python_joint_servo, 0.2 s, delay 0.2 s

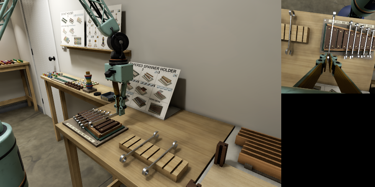R joints 30 26 122 -5 33 -26, 551 -313 91, -4 -3 -100, 0 100 -3, 6. Torso joints 86. Base. Camera 12 -930 481, 70 62 -34, 66 -75 -1
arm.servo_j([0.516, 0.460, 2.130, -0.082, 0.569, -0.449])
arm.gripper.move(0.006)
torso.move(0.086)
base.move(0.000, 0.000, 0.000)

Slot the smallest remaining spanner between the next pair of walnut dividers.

arm.servo_j([0.438, 0.464, 2.179, -0.062, 0.546, -0.386])
arm.gripper.move(0.000)
